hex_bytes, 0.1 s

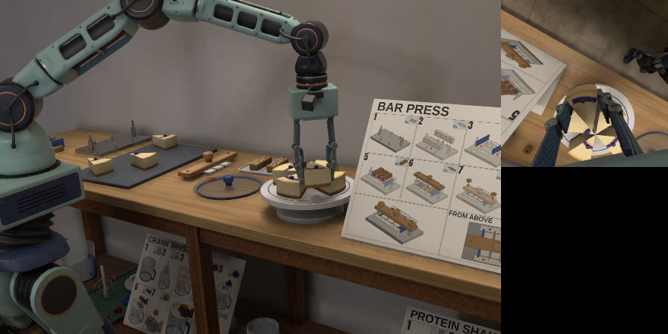R 107 411 1272, 0 100 0, -100 0 -9, 48. Base. Camera 538, -2 29 96, 100 8 0

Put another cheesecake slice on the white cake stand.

7F27FF877800800800A7C800800800
